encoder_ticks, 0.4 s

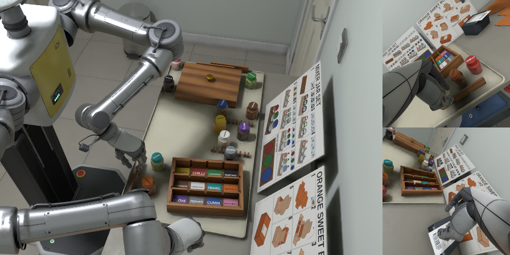R joints 75 92 -76 101 121 -50 -34, 613 -451 198, 0 0 -100, 64 77 0, 32, tips 13 18 134, 17 84 135, 7 47 80, -11 43 71. L joints 95 6 -86 110 -129 98 -60, 395 -159 81, 6 0 -100, -100 7 -6, 6, tips 16 -32 133, 18 -62 134, 7 -47 79, -11 -44 71. Torso joints 743. Base. Camera 694 -827 1099, -10 64 -76, 99 16 0
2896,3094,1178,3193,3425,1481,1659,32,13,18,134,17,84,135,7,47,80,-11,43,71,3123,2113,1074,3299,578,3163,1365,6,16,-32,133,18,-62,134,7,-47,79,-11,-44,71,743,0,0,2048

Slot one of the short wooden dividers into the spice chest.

2895,3096,1177,3194,3425,1485,1663,32,13,18,134,17,83,135,7,47,80,-11,44,71,3110,2095,1053,3285,556,3152,1376,7,15,-34,134,17,-67,136,7,-47,81,-11,-44,72,743,0,0,2048
